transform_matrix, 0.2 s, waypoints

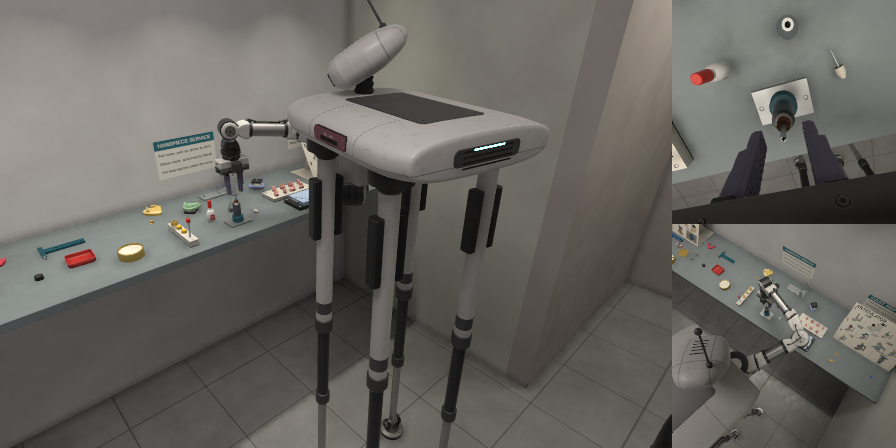R 653 223 981, 0 0 -100, 15 -99 0, 36. Base. Camera -812 691 1595, 76 -47 -45, -52 -85 1
matrix: 0.989 0.148 -0.005 0.653 0.148 -0.989 -0.003 0.223 -0.005 0.002 -1.000 0.981; gripper: 0.036
base: 0.000 0.000 0.000

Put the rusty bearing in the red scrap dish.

matrix: 0.989 0.151 -0.011 0.648 0.151 -0.989 -0.004 0.224 -0.011 0.002 -1.000 0.960
